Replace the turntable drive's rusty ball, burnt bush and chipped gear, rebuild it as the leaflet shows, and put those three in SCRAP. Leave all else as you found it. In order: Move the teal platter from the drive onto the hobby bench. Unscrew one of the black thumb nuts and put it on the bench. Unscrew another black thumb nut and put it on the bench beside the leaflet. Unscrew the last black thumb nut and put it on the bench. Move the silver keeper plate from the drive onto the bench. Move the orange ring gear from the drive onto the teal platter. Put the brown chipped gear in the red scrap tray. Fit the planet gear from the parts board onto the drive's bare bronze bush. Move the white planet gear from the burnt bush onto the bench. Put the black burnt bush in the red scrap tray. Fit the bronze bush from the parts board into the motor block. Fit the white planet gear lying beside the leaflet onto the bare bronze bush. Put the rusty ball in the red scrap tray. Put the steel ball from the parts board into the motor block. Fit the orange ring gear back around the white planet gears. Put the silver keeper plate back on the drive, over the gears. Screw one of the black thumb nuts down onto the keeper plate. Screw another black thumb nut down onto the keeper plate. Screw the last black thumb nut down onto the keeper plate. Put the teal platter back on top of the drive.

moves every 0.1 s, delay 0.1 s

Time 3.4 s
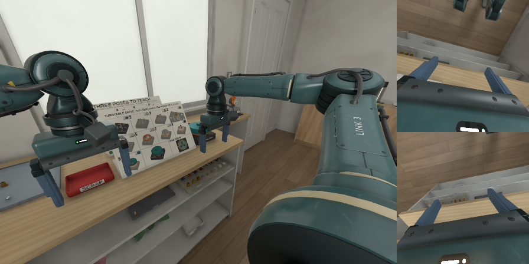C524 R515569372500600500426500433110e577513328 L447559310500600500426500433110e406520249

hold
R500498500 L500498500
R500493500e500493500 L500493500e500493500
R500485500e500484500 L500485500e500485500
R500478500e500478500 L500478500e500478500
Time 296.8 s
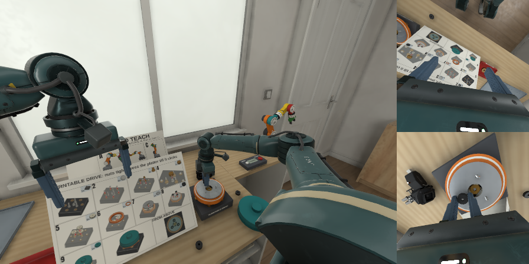C524 R508624383500600500500500400024e569555341 L447559310500600500426500433110e406521249

R501501499499530500500
R501501499500522500500
R501501499500520500500
R501501499499520500500
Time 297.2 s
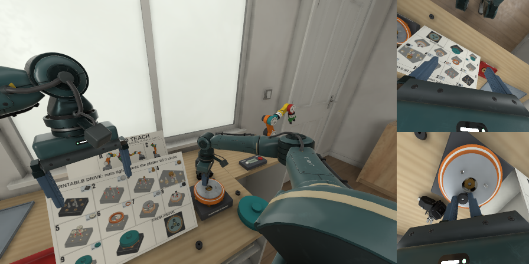C524 R508624383500600500457500410024e570555341 L447559310500600500426500433110e406521249

R501501499499523500500e499497501
R501501499499536500500
R501501499499551500500
R501501499499559500500
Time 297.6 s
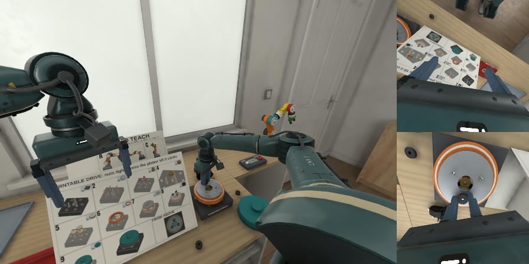C524 R508624383500600500423500436024e569555341 L447559310500600500426500433110e406520249

R501501499499561500500
R500501499499561500500e500498500
R500501499499557500500
R500501499500537500500
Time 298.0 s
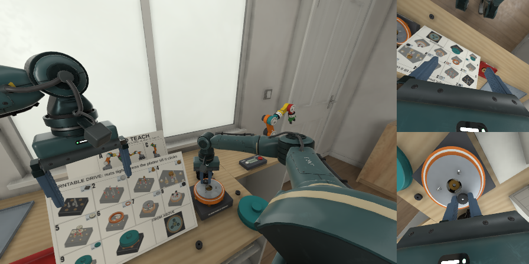C524 R508624383500600500400500507024e569555341 L447559310500600500426500433110e406520249

hold
hold
hold
R500500499499476500512
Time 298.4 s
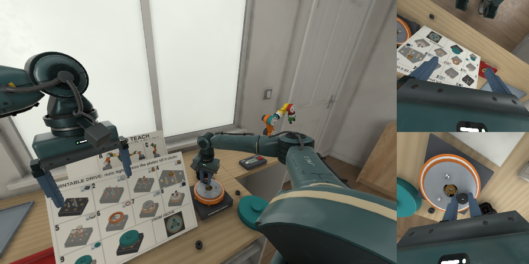C524 R508624383500600500408500539024e569555341 L447559310500600500426500433110e406520249

R500500499499451500500
R500500499500439500500
R500500500500439501500
R500500500500439500500e500498500
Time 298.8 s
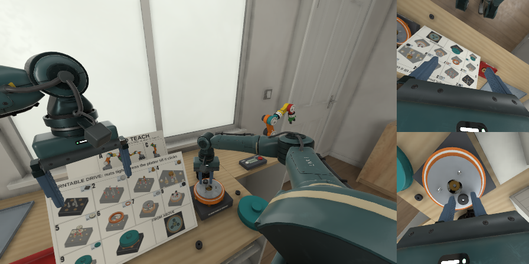C524 R508624383500600500403500475036e569555341 L447559310500600500426500433110e406520249

R500500500500439500500
R499499500500439500500
R500500500500439500500
R500500500500439500500e499497501
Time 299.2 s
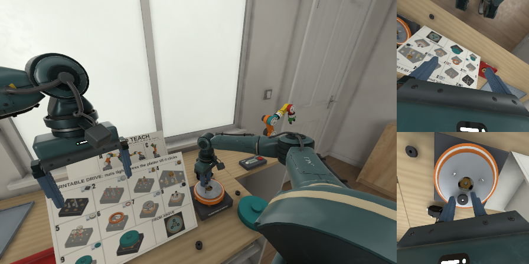C524 R508625383500600500447500415036e569555341 L447560310500600500426500433110e406521249

R500500500500439500500
R499499501500439500500
R500500500500439500500
R500500500500439500500
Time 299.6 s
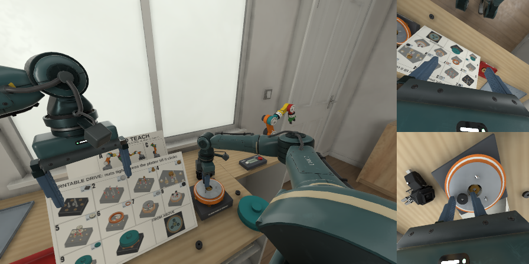C524 R508624383500600500542500409036e569555341 L447559310500600500426500433110e406520249

R500500500500439500500
R500500500500439500500e500498500
R500501500500439501500
R500500500500439501500
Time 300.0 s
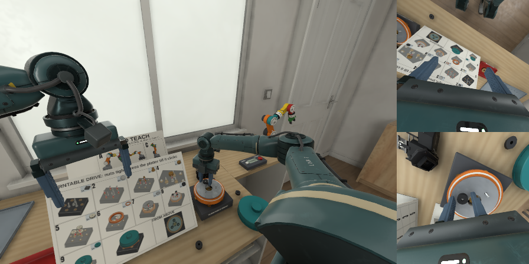C524 R508624383500600500593500463036e569555341 L448559310500600500426500433110e406521249

R501500500500439500500
R500500500500439500500e499497501
R500500500500443500483
R500500500500464500500
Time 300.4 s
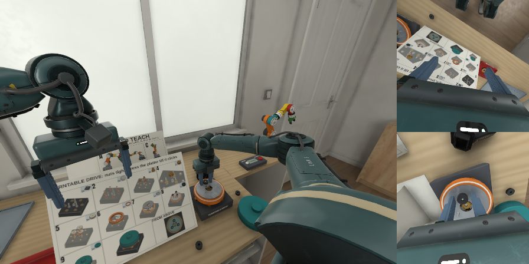C524 R508624383500600499583500556034e569554341 L447559310500600500426500433110e406521249

R500500500500485500500
hold
R500500500500504500500
R500501500500525500494
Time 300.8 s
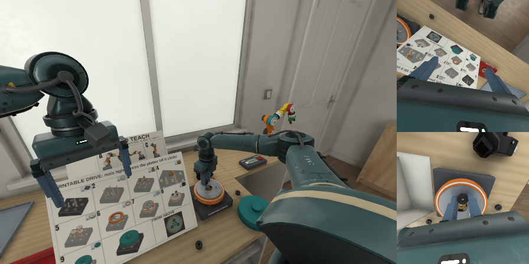C524 R508624383500600500568500573024e569554341 L447559310500600500426500433110e406520249

R500501500500547500500
R500501500500558500500
R500501500500561500500
R500501500500561500500e500498500
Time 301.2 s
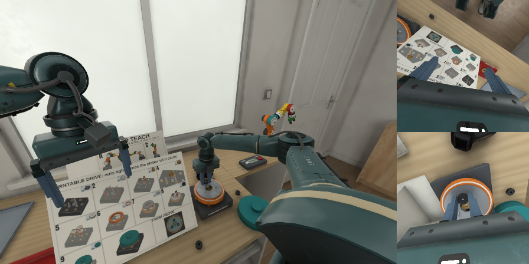C524 R508624383500600500599500517024e569555341 L447559310500600500426500433110e406520249

R500501500500561500500
R500501500500561500500
R500501500500561500500
R500501500500561500500
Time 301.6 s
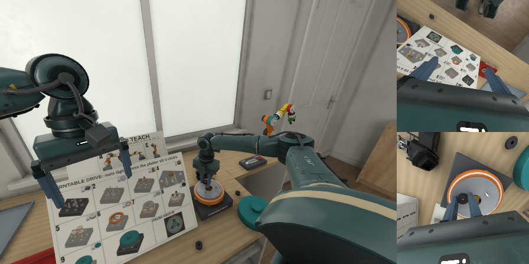C524 R508625383500600500583500444024e569555341 L448560310500600500426500433110e406521249

R501501500500561500500e499499501
R501501500500561500500
R501501499500561500500
R501501499500561500500
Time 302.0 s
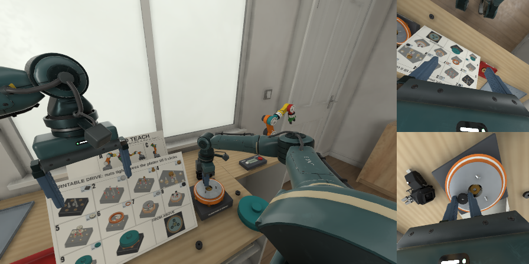C524 R508624383500600500500500400024e569555341 L447559310500600500426500433110e406521249

R501501499499561500500
R501501499499561500500e499497501
R501501499500561500500
R501501499500561500500
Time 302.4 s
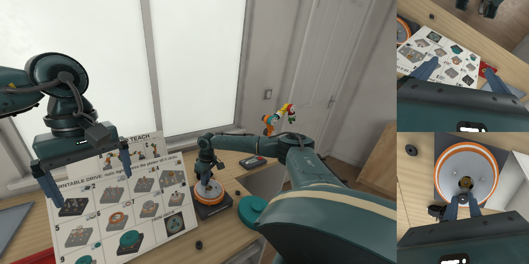C524 R508624383500600500431500428024e569555341 L447559310500600500426500433110e406521249

R501501499499561500500
R500501499499561500500
R500501499499557500500
R500501499500537500500
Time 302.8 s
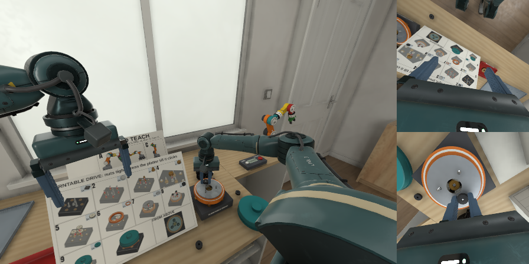C524 R508624383500600500400500507024e569555341 L447559310500600500426500433110e406520249

R500501499500515500500
hold
hold
R500501499500475500512
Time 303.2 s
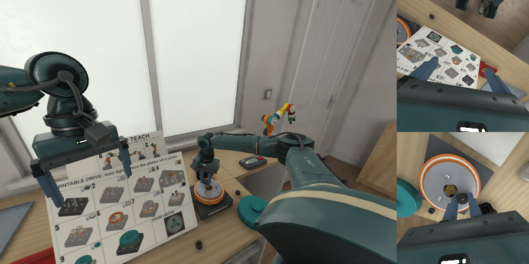C524 R508624383500600500408500539024e569555341 L447559310500600500426500433110e406520249

R500500499500451500500e499497501
R500500499500439500500
R500499500500438500500
R500500500500439500500
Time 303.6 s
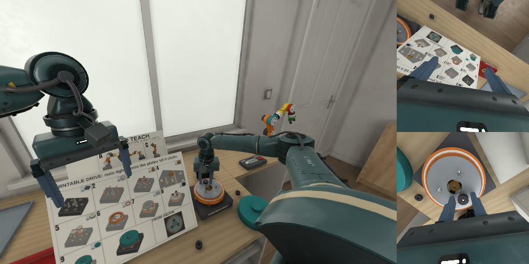C524 R508624383500600500403500475036e569555341 L448559310500600500426500433110e406520249

R500500500500439500500
R500500501500439500500e500498500
R500500500500439500500
R499500500500439500500
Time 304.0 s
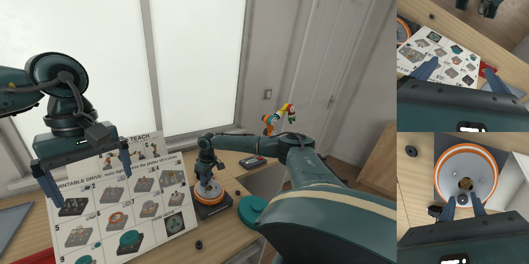C524 R509625383500600500448500415036e570555341 L447559310500600500426500433110e406521249

R500500500500439500500
R500500500500439500500
R500500500500439500500e499496501
R500500500500439500500
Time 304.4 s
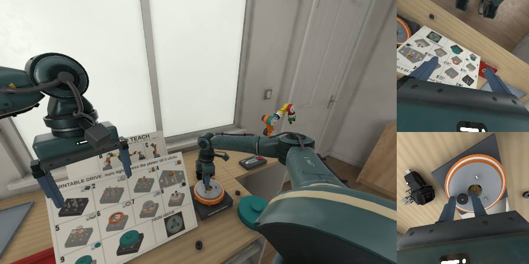C524 R508625383500600500542500409036e569555341 L447560310500600500426500433110e406521249

R500499501500439500500
R500500500500440500500
R500500500500439500500
R500500500501439500500
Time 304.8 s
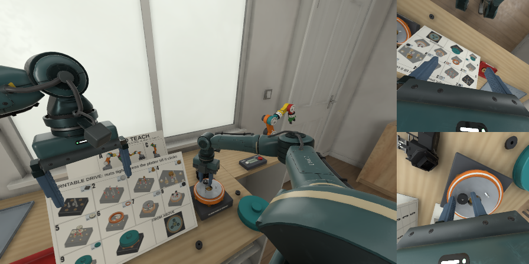C524 R508624383500600499596500473036e569555341 L447559310500600500426500433110e406520249

R500500500500439500500e500498500
R500500500500439500500
R500500500500443500483
R500501499500463500500
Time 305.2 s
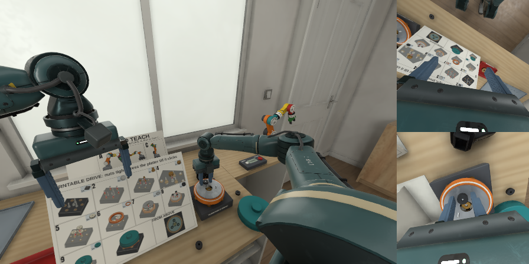C524 R508624383500600500583500557036e569555341 L448559310500600500426500433110e406521249

hold
R500500500500498500500
hold
hold
R499500500500504501495
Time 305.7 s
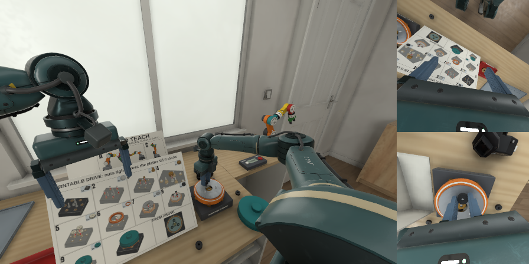C524 R509625383500600500568500573024e569555341 L447560310500600500426500433110e406521249

R499500500500524501500
R500500500500546500500
R500500500500558500500e499497501
R500500500500561500500
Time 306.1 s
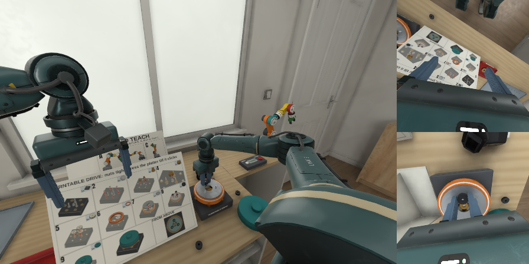C524 R508625383500600500588500547024e569555341 L447559310500600500426500433110e406521249

R500500500500561500500
R500500500500561500500
R500500500500561500500
R500500500500561500500
